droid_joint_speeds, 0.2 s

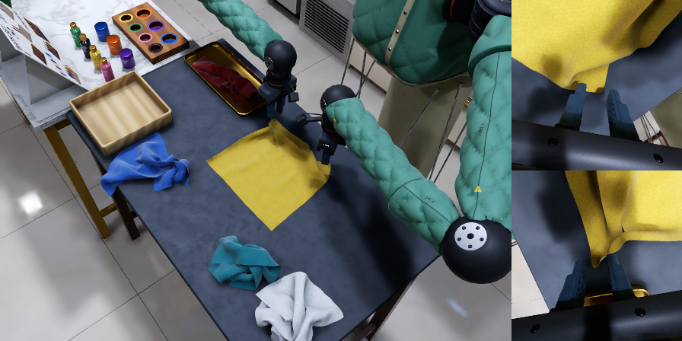R joints 74 44 -106 139 -121 82 0, 436 -98 47, 4 0 -100, 98 17 4, 27. L joints 78 44 -113 143 57 -81 51, 401 121 49, 3 2 -100, -80 -60 -4, 28. Torso joints 725. Base. Camera 992 712 1104, -30 -50 -81, -86 51 0

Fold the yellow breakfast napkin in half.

[-0.01, 0.01, 0.00, 0.00, -0.01, 0.00, 0.02, 0.76, -0.02, 0.00, 0.00, 0.01, -0.02, -0.01, 0.05, 0.75, 0.000, 0.000, 0.000, 0.00]
